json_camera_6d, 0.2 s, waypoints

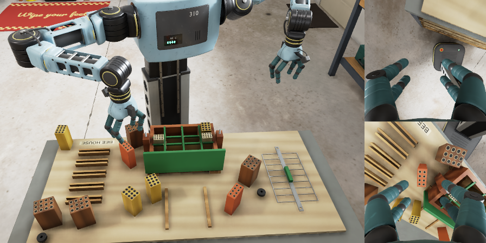R -176 29 953, 1 74 68, 69 -49 53, 58, tips 19 -37 131, 19 37 131, -19 37 131, -19 -37 131. L 392 -177 1152, 0 74 67, -93 24 -27, 59, tips 19 38 131, 19 -38 131, -19 -38 131, -19 38 131. Base. Camera 1681, 0 -74 -67
{"right": {"position": [-0.176, 0.029, 0.953], "rotation": [-0.721, -0.464, 0.515, 0.693, -0.492, 0.527], "gripper": 0.058, "thumb": [0.019, -0.037, 0.131], "index": [0.019, 0.037, 0.131], "middle": [-0.019, 0.037, 0.131], "ring": [-0.019, -0.037, 0.131]}, "left": {"position": [0.392, -0.177, 1.152], "rotation": [0.359, 0.628, -0.690, -0.933, 0.240, -0.267], "gripper": 0.059, "thumb": [0.019, 0.038, 0.131], "index": [0.019, -0.038, 0.131], "middle": [-0.019, -0.038, 0.131], "ring": [-0.019, 0.038, 0.131]}, "base": [0.000, 0.000, 0.000]}

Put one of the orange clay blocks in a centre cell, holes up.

{"right": {"position": [-0.187, 0.063, 0.979], "rotation": [-0.682, -0.494, 0.539, 0.731, -0.458, 0.505], "gripper": 0.059, "thumb": [0.019, -0.038, 0.131], "index": [0.019, 0.038, 0.131], "middle": [-0.019, 0.036, 0.130], "ring": [-0.019, -0.036, 0.131]}, "left": {"position": [0.393, -0.176, 1.152], "rotation": [0.359, 0.628, -0.691, -0.933, 0.240, -0.266], "gripper": 0.060, "thumb": [0.019, 0.038, 0.131], "index": [0.019, -0.038, 0.131], "middle": [-0.019, -0.038, 0.131], "ring": [-0.019, 0.038, 0.131]}, "base": [0.000, 0.000, 0.000]}
